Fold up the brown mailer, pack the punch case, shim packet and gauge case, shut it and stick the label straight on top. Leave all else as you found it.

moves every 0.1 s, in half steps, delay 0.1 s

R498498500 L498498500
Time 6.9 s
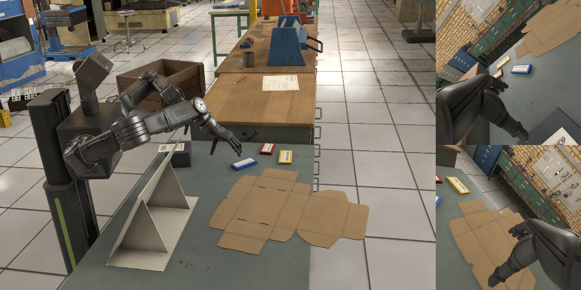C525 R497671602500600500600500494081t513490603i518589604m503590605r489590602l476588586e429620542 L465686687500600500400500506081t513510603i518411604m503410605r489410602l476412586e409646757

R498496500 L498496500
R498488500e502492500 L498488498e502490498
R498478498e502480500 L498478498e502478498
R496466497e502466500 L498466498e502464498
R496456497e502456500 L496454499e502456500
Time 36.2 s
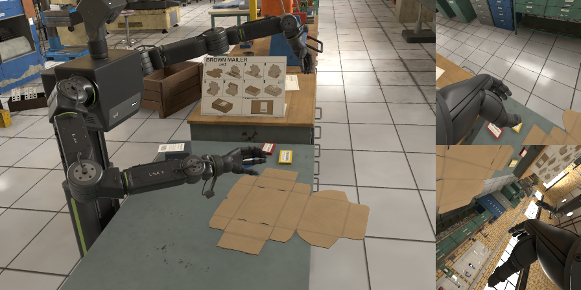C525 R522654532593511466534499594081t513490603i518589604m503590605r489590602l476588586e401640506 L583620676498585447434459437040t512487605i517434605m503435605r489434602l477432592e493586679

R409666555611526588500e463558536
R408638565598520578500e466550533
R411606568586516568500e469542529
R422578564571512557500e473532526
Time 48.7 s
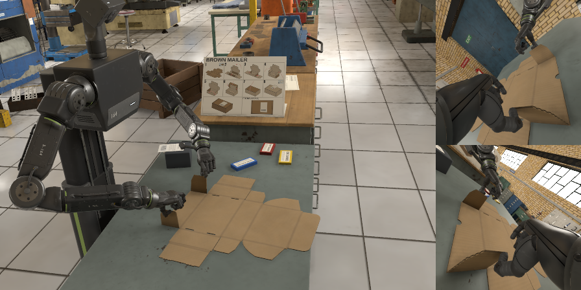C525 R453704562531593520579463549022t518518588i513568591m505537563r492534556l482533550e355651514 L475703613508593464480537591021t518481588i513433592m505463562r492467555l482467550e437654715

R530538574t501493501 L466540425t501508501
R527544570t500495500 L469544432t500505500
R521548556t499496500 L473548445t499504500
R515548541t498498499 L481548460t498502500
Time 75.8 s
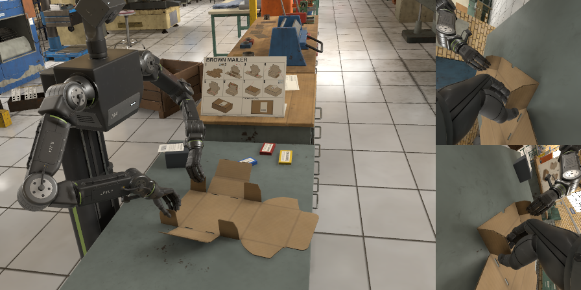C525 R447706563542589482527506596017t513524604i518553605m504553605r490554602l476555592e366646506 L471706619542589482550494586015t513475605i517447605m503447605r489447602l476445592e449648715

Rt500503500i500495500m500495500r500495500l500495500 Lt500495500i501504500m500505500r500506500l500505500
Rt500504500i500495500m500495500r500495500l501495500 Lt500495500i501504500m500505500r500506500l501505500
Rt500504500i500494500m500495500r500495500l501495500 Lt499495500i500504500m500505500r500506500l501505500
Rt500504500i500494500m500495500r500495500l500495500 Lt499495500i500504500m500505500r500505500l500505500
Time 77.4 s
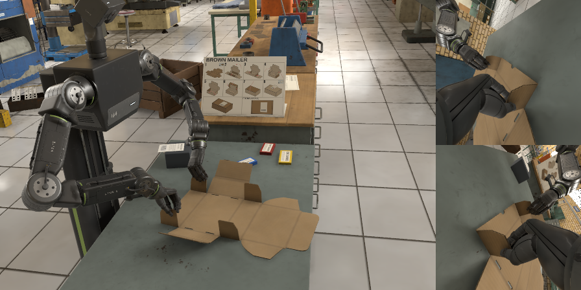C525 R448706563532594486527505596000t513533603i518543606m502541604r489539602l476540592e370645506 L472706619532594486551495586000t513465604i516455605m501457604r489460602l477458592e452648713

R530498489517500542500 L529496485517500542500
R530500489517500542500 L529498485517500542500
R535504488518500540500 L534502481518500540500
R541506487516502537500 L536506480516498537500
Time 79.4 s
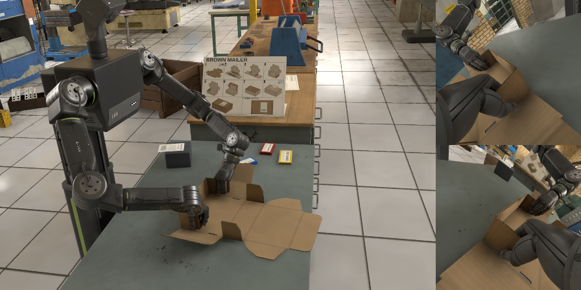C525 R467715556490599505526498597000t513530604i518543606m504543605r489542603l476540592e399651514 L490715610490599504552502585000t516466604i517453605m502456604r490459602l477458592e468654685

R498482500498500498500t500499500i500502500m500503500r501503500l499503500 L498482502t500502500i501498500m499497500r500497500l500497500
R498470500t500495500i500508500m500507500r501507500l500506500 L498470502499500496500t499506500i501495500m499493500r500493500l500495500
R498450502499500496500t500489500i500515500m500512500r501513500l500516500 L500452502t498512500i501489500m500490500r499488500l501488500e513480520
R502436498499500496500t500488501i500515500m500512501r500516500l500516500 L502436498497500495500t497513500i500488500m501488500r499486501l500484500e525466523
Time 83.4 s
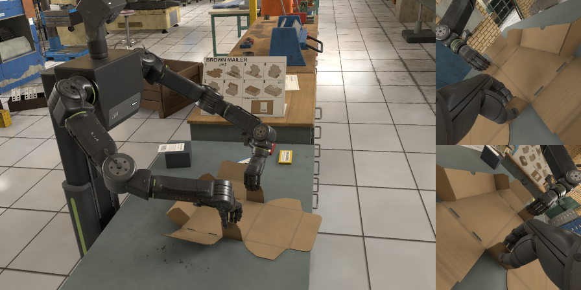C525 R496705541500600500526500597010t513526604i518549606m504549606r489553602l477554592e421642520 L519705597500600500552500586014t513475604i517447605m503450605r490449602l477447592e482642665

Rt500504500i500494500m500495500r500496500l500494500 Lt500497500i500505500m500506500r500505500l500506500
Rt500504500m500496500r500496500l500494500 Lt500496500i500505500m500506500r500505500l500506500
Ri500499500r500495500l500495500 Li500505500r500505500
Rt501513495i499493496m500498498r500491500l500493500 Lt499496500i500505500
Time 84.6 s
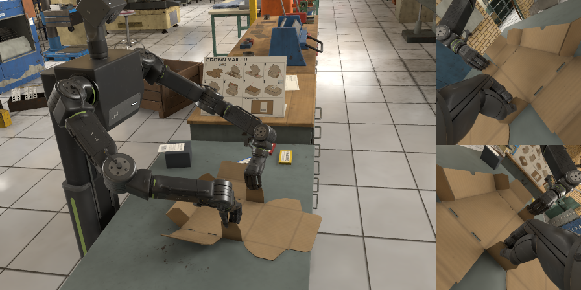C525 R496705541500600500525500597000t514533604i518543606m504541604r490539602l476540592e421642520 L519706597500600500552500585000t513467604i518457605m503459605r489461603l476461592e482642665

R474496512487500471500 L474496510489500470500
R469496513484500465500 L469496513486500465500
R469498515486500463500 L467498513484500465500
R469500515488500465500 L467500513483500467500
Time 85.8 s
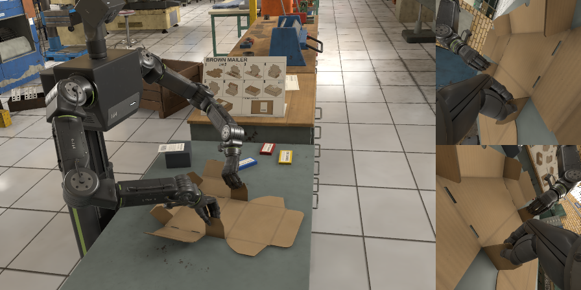C525 R480708549531594487527504596000t512532604i518541605m504541604r489540603l476541592e396646509 L503708603531594486551496586000t514469604i518459604m503461604r490464601l477461592e473646691

R472560509r502494497l502498499 L474558512
L482546509
hold
hold
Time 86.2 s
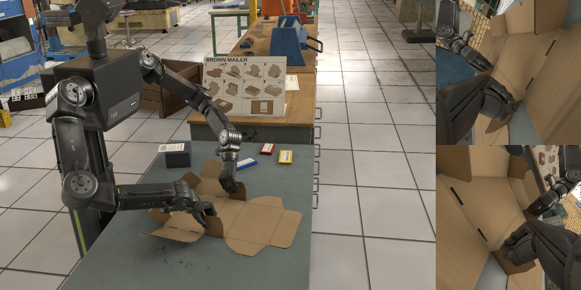C525 R478713550530595487527504596000t506531603i518541605m504541604r490541603l474542593e394648510 L500713603529595486551497586000t513469604i518458604m503460604r490465600l476461592e471648691

hold
L492526509
L492524509
R494512501 L495516507504500501500
R496506499502500502500 L497508504502500500500
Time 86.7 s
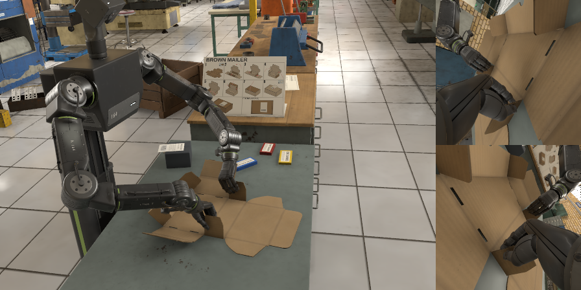C525 R477714550530595487527505596000t506531603i518541605m504541604r490541603l474543593e394648510 L500713603529595486551497586000t513469604i518458604m503460604r490465600l476461592e471648691

R502502498 L502504500500500500500
R509498497500500500500 L511500498
R523500496 L525500494
R540500491 L542502489
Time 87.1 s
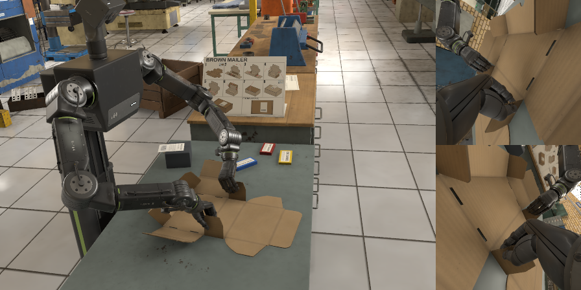C525 R478713550529595487527505596000t508531604i518541605m504541605r490541603l475542593e394648510 L500713603529595485551498586000t514469604i518458604m503460604r490464601l477461592e471649692

R553502487t509534481r500495497l500498499 L556502483500502500500
R558500484500502500500 L562502482
R551500487 L555502485
R538500490 L543502487
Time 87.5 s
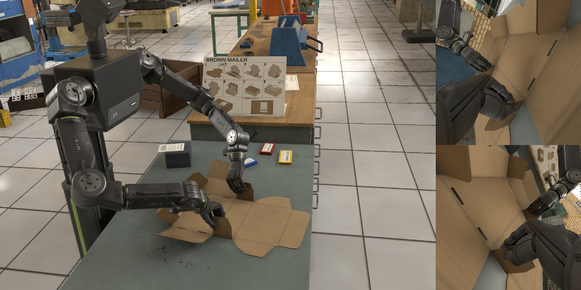C525 R486713548529595487527505596000t508531604i518541605m504541605r489540603l475541592e401648513 L508713601529595485552498585000t514469604i518458604m503461604r490464601l477461592e474648686

R523500496 L526502492
hold
hold
Rt508535481r502494497l500499500 Lt503467481i498516492r501503498
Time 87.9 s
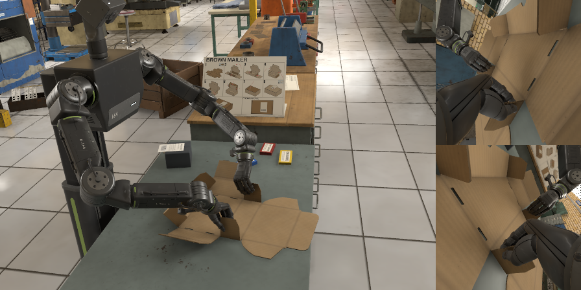C525 R491713546529595487527505596000t508531604i518541605m504541605r489540603l475541592e405648515 L514713599529595485552498585000t514469604i518458604m503461604r490464601l476461592e475648682

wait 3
R500502500
R500504500
hold
hold
Rt505527488i498485493m500493496r501495498l500499499 Lt501474488i499513494m501506497r501502499
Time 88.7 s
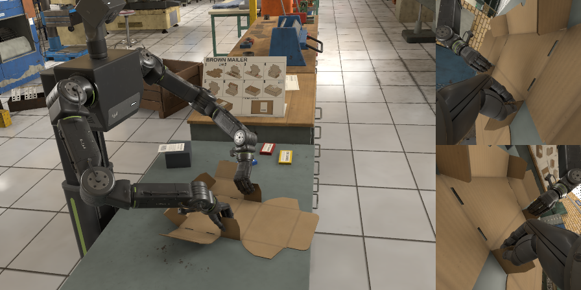C525 R491713546529595487528505596000t507531604i518541605m504541605r489541603l475542593e405648515 L514713599529595485552498585000t514469604i517458605m503460604r490464601l477461592e475648681

Rt502510497i499495498m500498499r500498499l500499500 Lt500491497i500504498m500502499r500501500
Rt500499500i500501500m500501500r500501500l500501500 Lt500501500i500499500m500499500r500499500
Rm500501500l500502500 Lt500501500r500499500l500498500
Rt501499500i500502500m500502500r500502500 Lt500501500i500498500m500498500r500497500l500497500
Rt501499500i500502500m500503500r500503500l500503500 L500502500t500501500i500498500m500497500r500497500l499497500
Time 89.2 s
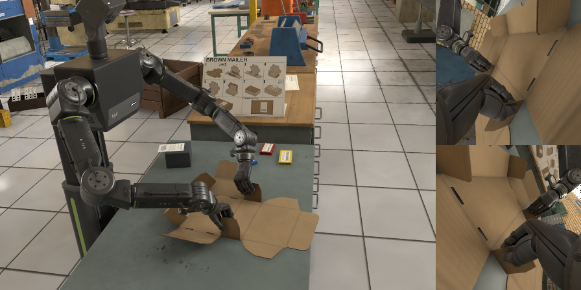C525 R492713546529595487527505596001t507529604i518543605m505543605r489542603l475543592e406649515 L514713599529595485552497585001t514471604i517456605m503459605r490463601l477460592e475648681

Rt501495500i500508500m500507500r500507500l502505500 Lt500505500i500493500m500492500r500493500l500494500
Rt503492500i500511500m499510500r500510500l501513500 Lt500508499i500490500m500489500r499486501l500485500
Rt504494500i500509500r501508499l501509500 Lt499505500m500490501
Rt504498500r501507499l501505499 Lt499501500r500491501l500492500
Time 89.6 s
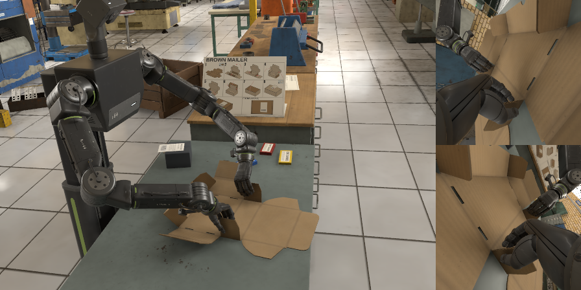C525 R492714546529595487527505596015t509523604i518552605m504551605r489550603l476552593e405649515 L515713599529595485552498585015t513477604i517449605m503450605r490452601l476449592e475648681

Rt502502500l501503499 L498498502502500500500r500496500l501497500
R485496504503498507500t501502500 L502490500505500507500t500498500i500500501m500499500r500498500
R472492509506496513500 L504482499509500516500
R458488519509498520500t501501500 L507476497512498522500
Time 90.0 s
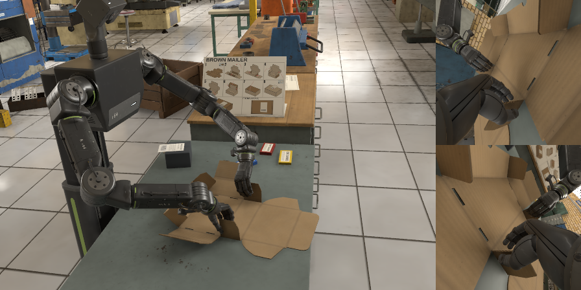C525 R490713547527595488527504596018t512523604i518554605m504554605r490555602l477556592e405649515 L515712599527596487552497585018t513476604i517445605m503446605r489446602l477444592e476648681

R452488532509500520500 L507474497514498525500
R454490557509504520500 L507474497512498524500
R460492580507506517500 L506476499510498524500
R470494602507510515500m499501500 L508478499510498524500
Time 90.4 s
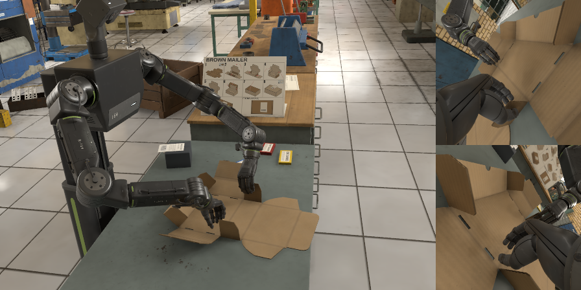C525 R482712554516598493527503596018t513524604i518554605m504554605r490555602l477557592e403648513 L516708598512599494552498586017t513476604i517446606m503446605r489446602l477444592e479645675

R480496614508510514500e523516530 L506480499508500522500
R494504619508512514500 L504486501507500515500
R505512614508510514500
R509526589508510514500
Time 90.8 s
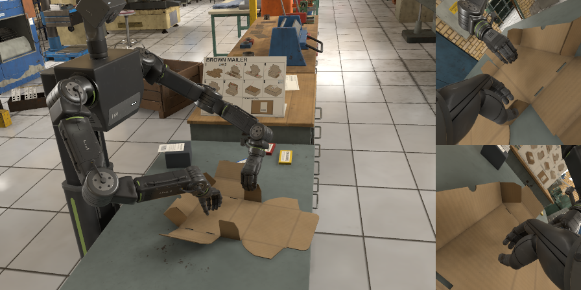C525 R480712573507600496533501594018t513524604i518554605m503555605r490555602l477557592e406651518 L517705599500600499551500586017t513476604i517446606m503446605r489446602l477444592e482643669

R508532560508510514500
R503532531
R500524512
R497518504500502500500
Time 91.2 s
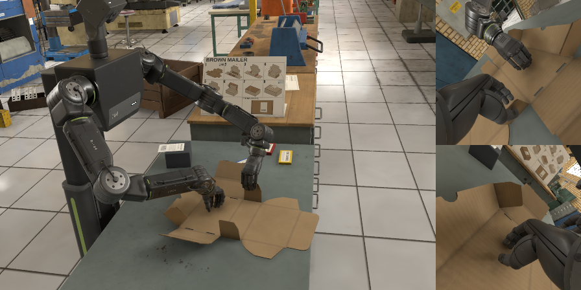C525 R481717584499600500538500593018t513524604i518554605m503555605r490555602l477557592e411655526 L517705599500600500551500586017t513476604i517446606m503446605r489446602l477444592e482643669

R498512500
hold
R498512498500500500500
hold
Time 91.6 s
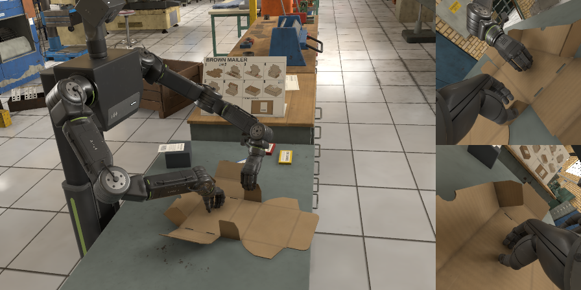C525 R481718584500600500539500592018t512523604i518554605m503555605r490555602l477557592e412655528 L516705599500600500551500586017t513476604i517446606m503446605r489446602l477444592e482643669

hold
Rt500505499i499498500m501499500
R496512499t501510498i499496499m501498500 Lt500498500i500504500m500503500r500502500l500504500
Rt501511497i499495498m500498499 Lt500496500i500506500m500505500r500505500l500506500
Ri500495499 Li500506500m500505500
Rt500504499i500497500 Lt500496501i500507500m500505500r500505500l500506500
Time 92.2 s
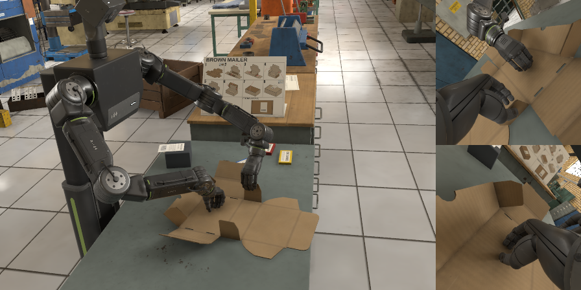C525 R481718585500600501538500592011t513529603i517552604m504553604r490555602l477557592e412656528 L517705599500600500551500586013t513474604i517449606m503448605r489448602l477447592e482643668

Rt499492503i500504502m500503502 Lt500496500i500507500m500505500r500505500l500506500
R495510493i500505502 Lt500496500i500506499m500505500r500505500l500506499
Ri500506502m500502501 Lt500494500m500505500r500505500
Rt500493502 L500500498t500493498i500505498m500501499r500507500l500505500
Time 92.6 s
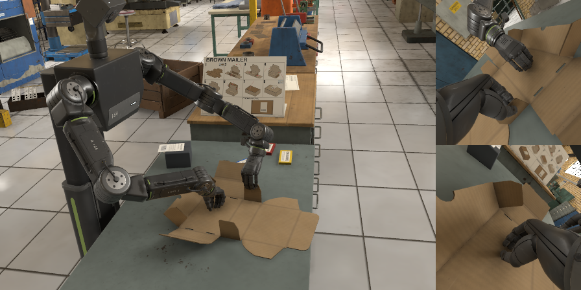C525 R481718585500600501539499592010t513530603i518551605m503553605r490555602l477557592e412656528 L517705599500600500551500586003t513471605i517456606m503454606r489454602l477454592e482643669

Rt500492502i500506502 L500502500498500498500t502479491i499512495m500504497r500506500l500504500
Rt500491502m500501501 L491500503494500487500t504469482i498519490m501506495
Rt500490502i500507502 L483498507490500474500t504468481i498522489m501507496r501505497
Rt499490501i500508501m500501501 L474498512487500467500t504468481i498523488m501508496r502507497l500501500e483506576
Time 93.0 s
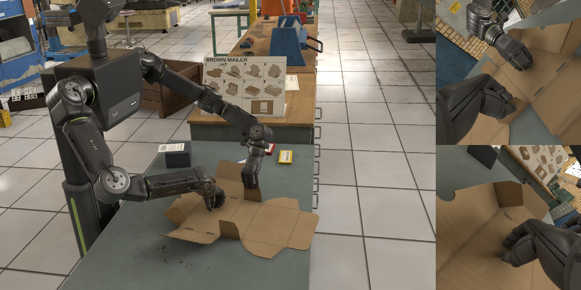C525 R481718585500600501539499592011t513529604i518552605m503554605r490555602l477557592e412656528 L517705599502600499551500586000t513467604i518456606m503457604r489459603l477459592e481643670

Rt499490501 L469498513486500465500
Rt499490501i500508501 L476500510490500474500r502506497
Rt499490501i500507501
Rt499491502m500502501
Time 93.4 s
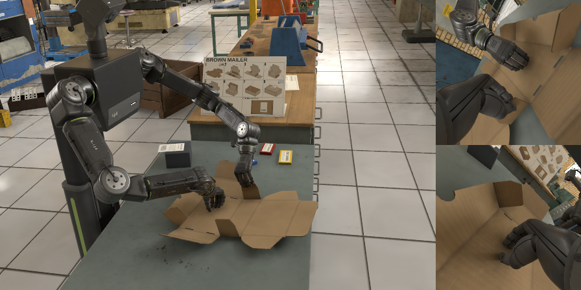C525 R481718585500600501539499592016t513525604i518554605m503554605r490555602l477557592e412656528 L513705600522597491551496586000t513467604i517457606m504458604r489460603l477460592e478644682

Ri500507502
R498500500500500500500 L498500500500500500500
Ri500506501
hold
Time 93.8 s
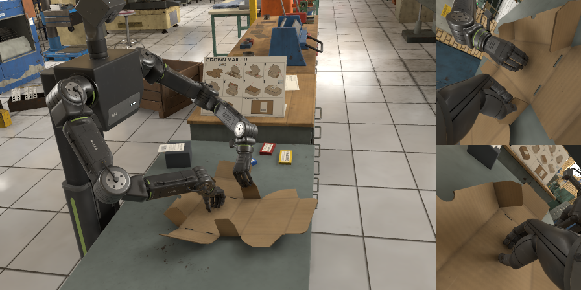C525 R481718584500600501539500592019t513523605i518555606m503555605r490555602l477557592e412656528 L513705600524597490551496586000t513467604i517457606m504458604r490460602l477460592e478644683

Ri500502500m500499499
Rt498497500i500498499
Rt498499500i500495499
Rt498500500i500495499 L498498500
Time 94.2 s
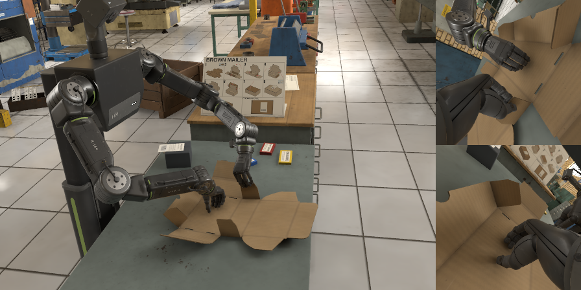C525 R481718585499600501539500592025t513519605i518559606m503555605r490555602l477557592e412656528 L513705600523597490551496586000t514467604i517457606m504458604r490461602l477460592e478644683

Rt499506500i500495500m500496501r500496500l500496500
R498502498t499508499i500495500m500496500
Rt499509499i500495500m500495500r500496500l500495500
Rt499509499i500495500m500494500r500496500l500496500
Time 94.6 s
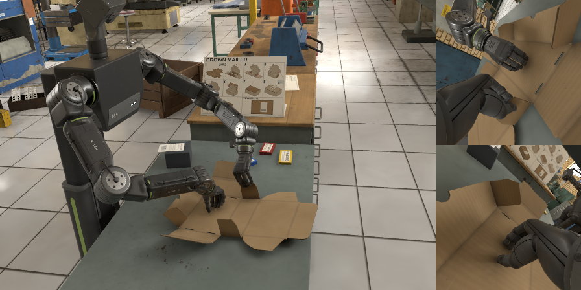C525 R481717585499600501539500592018t513522605i518554605m503552606r490552602l477554592e412656528 L513705600523597491551496586000t514467604i517457606m504458604r490461602l477460592e478644683

Ri500495500m500495500r500496500l500496500
Rt500506500i500495500m500495500r500496500l500496500
Rt500507500i500494500m500495500r500496500l500496500
Rt500507500i500494500r500496500l500496500
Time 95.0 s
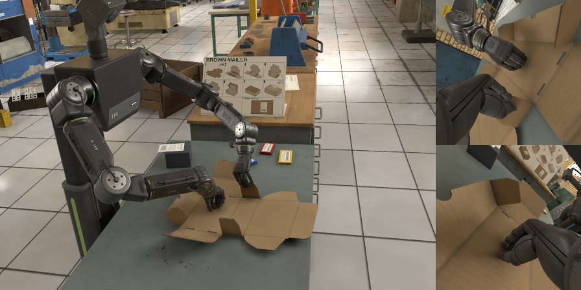C525 R481718585499600501539500592006t513528605i518548606m503546605r490548602l477549592e412656528 L513705600523597491551496586000t514467604i517457606m504458604r490461602l477460592e478644683

R496504499t500507498i500496499m500499499r500495500l500496500
R498508500t501517494i499492497m500496498 L498500500500496500500
R498512500t503526488i499488495m500493497r500498500 L500500500500494502500
R498514502t505536478i498481490m501490495 L498502500
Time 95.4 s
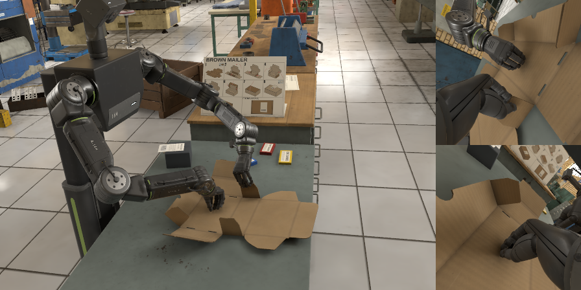C525 R481718584499600501539500592000t513533605i517542605m503542605r490543602l477544592e412656528 L513705600523597491550496586000t514467604i517457606m504458604r490460602l477460592e478644683

R498516502 L496504501498498498500
Rt506530481 L489504504496500487500
Rt506525484 L481504507493500481500
Rt506524484i498485492 L472504509492500478500
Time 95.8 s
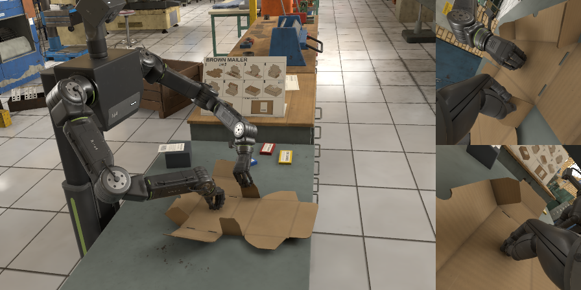C525 R482718585500600501539499592000t511544601i518538604m502539603r490542602l477544592e412656528 L513705600525596490548496587000t513467604i517457606m504458604r490460602l477460592e477644684

Rt506523485i498486492m502494497 L468506511493500481500
L461508512
Rt506523484i498485491 L457514513498500498500
Rt505519489i498487494m501494497 L453522514503500507500
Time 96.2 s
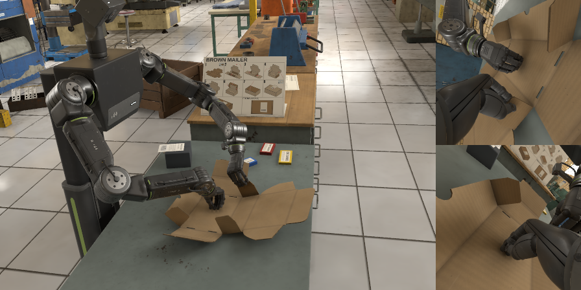C525 R481718585500600501539499592000t512545601i518539604m504539604r490542602l477544592e412656528 L508705602537592486548494588000t513467604i517457606m504458604r490460602l477460592e474645692

Rt502511493i500492497m500497498 L451532516504500513500
Rt500503497i500497499m499499500 L455540516505500515500
Rt498494501i500503501m498502502 L459548515506500513500
Rt498495501m499502502 L465552514t505469482m500506497
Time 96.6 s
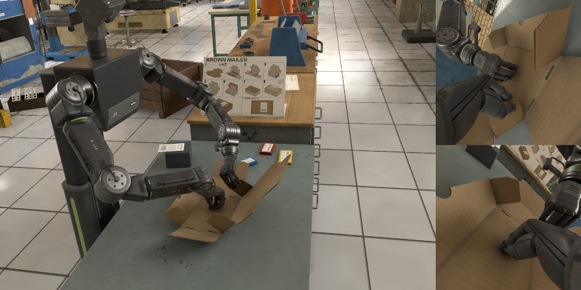C525 R482718585500600501539499592000t513544601i521537604m504539604r490542602l477544592e412656528 L501708604532594487548495588000t513466604i517456606m504458604r490461602l477460592e472646694

Rt498497500i500503501 L474548510
Ri501503501 L485534505
Rt498497500
hold
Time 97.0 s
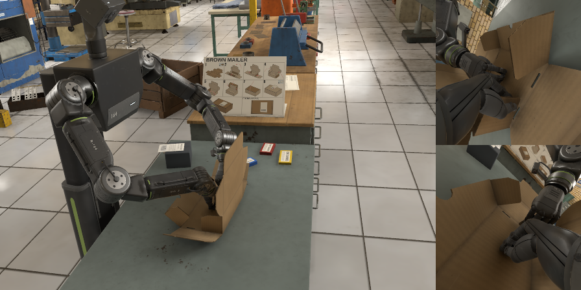C525 R481718585500600501539499592000t512542600i519538604m503538604r490542602l477544592e412656528 L496716606530595489548495588000t515466604i517456606m505459603r490462601l477460592e470648694

Ri502503502
Rt497497501m499503502 Lt502469482i498524487r500502499
R497512495t497496500i503505502m499504502r500501500l499501500 L495506503
Rt496487502i503512504m499512504r499509501l498507501 L497506508500498502500
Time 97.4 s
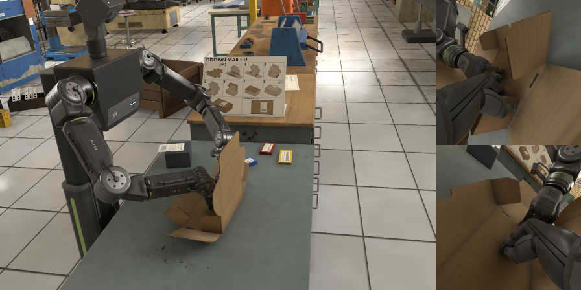C525 R482718585500600501539499592000t512541600i519537604m503538603r490542602l477544592e412656528 L496716606530595489548495588000t515466604i517456606m505459603r490462601l477460592e470648694

R494506497t496476502i504524505m498523505r500515501l498516501 L498506510500496502500
R494494497t496471502i504527505m497528504r500517500l500519500 L498506514
R495476495498498498500i504528504m499521502r501516499 L498506514502496500500
R488446486497494495500t500489500i499524499m500514499l501509499
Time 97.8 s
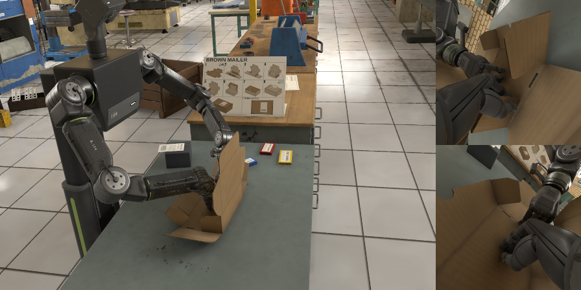C525 R481717584500600501539499592015t509523602i521548607m502553606r489555603l475558593e412656528 L496716607530595489547496588000t514466604i517456606m505458604r489461601l477460592e469648695

R479420470495490491500t501496501i498510499m501507499r500506500l501505500 Lm499506497r502505498
R470406452494488487500t502499501m501503499 L497504504502498502500
R462410437494488487500i498498499m501500500l500501500
R457424421494488489500t502501501i498496499 Lt502470482i497523488m500505498r501506497
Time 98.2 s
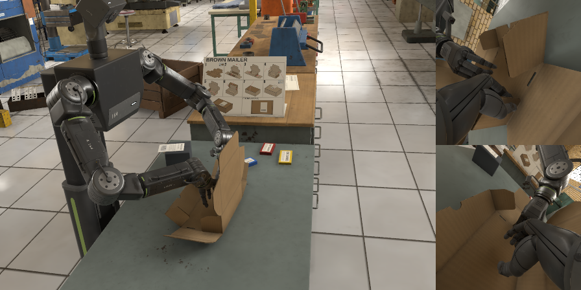C525 R479706580505600499534500594045t509512602i521570608m502567606r490566602l477567592e408652520 L496716608530595489546495589000t514466604i518457606m504458604r490460602l477460592e469648696

R453444411494486489500
R448468404494486489500i499499499
R444496413494486489500t501501501
R443532439494488489500
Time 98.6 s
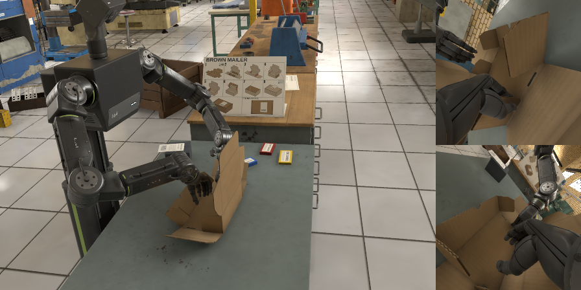C525 R471695565513599495527501596041t511513603i519566607m503566606r489566602l477567592e397644508 L496716608530595490546495589000t514466604i518457606m503458604r490460602l477460592e469648696

R446556470494490489500
R450560495t501500500i499499499
R460548507498496498500
R476528508t501500500
